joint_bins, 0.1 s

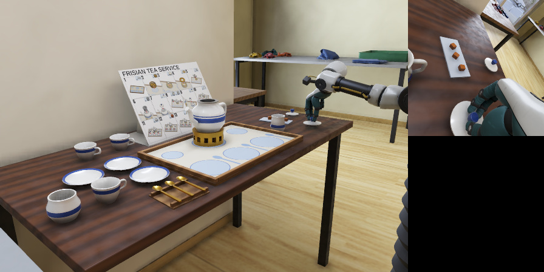R joints 33 8 70 -13 -70 34, 606 -355 43, 0 1 -100, 81 -58 -1, 10, tips 15 34 124, 24 60 126, 6 59 126, -9 40 60, -21 39 54. Torso joints 330. Base. Camera 12 951 396, 65 -70 -30, -74 -67 -2

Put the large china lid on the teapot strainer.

132 130 136 132 117 121 0 128 128 128 128 128 128 128 128 128 128 129 127 127 128 126 128 128 128 128
